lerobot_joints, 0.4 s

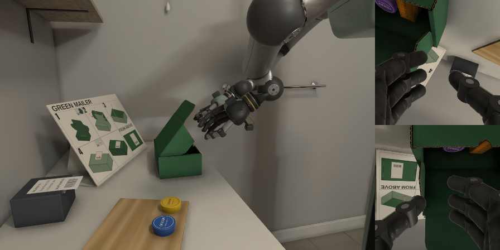R joints 40 57 -91 104 18 -22 -31, 571 -175 167, 76 40 -51, -48 87 -4, 25, tips 0 -23 145, 23 20 147, 0 20 146, -23 21 146. L joints 57 18 -103 103 -72 -90 109, 505 57 170, 81 9 -59, -31 90 -30, 25, tips 0 22 145, 23 -20 146, 0 -20 147, -23 -21 147. Torso joints 928. Base. Camera 416 783 355, 21 -95 -22, -98 -21 -2
{"right_j1.pos": 40.1, "right_j2.pos": 56.9, "right_j3.pos": -91.4, "right_j4.pos": 104.1, "right_j5.pos": 17.6, "right_j6.pos": -21.7, "right_j7.pos": -30.6, "right_grip.pos": 20, "right_thumb_x.pos": 0.0, "right_thumb_y.pos": -22.7, "right_thumb_z.pos": 145.3, "right_index_x.pos": 23.0, "right_index_y.pos": 20.2, "right_index_z.pos": 146.7, "right_middle_x.pos": 0.0, "right_middle_y.pos": 20.2, "right_middle_z.pos": 146.1, "right_ring_x.pos": -23.0, "right_ring_y.pos": 20.7, "right_ring_z.pos": 146.2, "left_j1.pos": 56.9, "left_j2.pos": 17.8, "left_j3.pos": -102.9, "left_j4.pos": 103.0, "left_j5.pos": -71.9, "left_j6.pos": -90.1, "left_j7.pos": 109.3, "left_grip.pos": 20, "left_thumb_x.pos": 0.0, "left_thumb_y.pos": 22.3, "left_thumb_z.pos": 144.7, "left_index_x.pos": 23.0, "left_index_y.pos": -20.2, "left_index_z.pos": 146.4, "left_middle_x.pos": 0.0, "left_middle_y.pos": -20.2, "left_middle_z.pos": 146.7, "left_ring_x.pos": -23.0, "left_ring_y.pos": -20.6, "left_ring_z.pos": 147.0, "t1.pos": 928.3, "forward.pos": 0.0, "left.pos": 0.0, "turn_left.pos": 0.0}

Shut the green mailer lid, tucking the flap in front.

{"right_j1.pos": 48.3, "right_j2.pos": 60.3, "right_j3.pos": -92.3, "right_j4.pos": 112.3, "right_j5.pos": 2.7, "right_j6.pos": -27.0, "right_j7.pos": -37.2, "right_grip.pos": 20, "right_thumb_x.pos": 0.0, "right_thumb_y.pos": -23.0, "right_thumb_z.pos": 145.3, "right_index_x.pos": 23.0, "right_index_y.pos": 19.9, "right_index_z.pos": 146.7, "right_middle_x.pos": 0.0, "right_middle_y.pos": 19.7, "right_middle_z.pos": 146.2, "right_ring_x.pos": -23.0, "right_ring_y.pos": 20.8, "right_ring_z.pos": 146.2, "left_j1.pos": 82.5, "left_j2.pos": 21.1, "left_j3.pos": -126.9, "left_j4.pos": 107.7, "left_j5.pos": -41.9, "left_j6.pos": -59.6, "left_j7.pos": 99.8, "left_grip.pos": 20, "left_thumb_x.pos": 0.0, "left_thumb_y.pos": 22.0, "left_thumb_z.pos": 144.8, "left_index_x.pos": 23.0, "left_index_y.pos": -19.8, "left_index_z.pos": 146.6, "left_middle_x.pos": 0.0, "left_middle_y.pos": -20.0, "left_middle_z.pos": 146.9, "left_ring_x.pos": -23.0, "left_ring_y.pos": -20.7, "left_ring_z.pos": 147.0, "t1.pos": 926.8, "forward.pos": 0.0, "left.pos": 0.1, "turn_left.pos": 0.0}
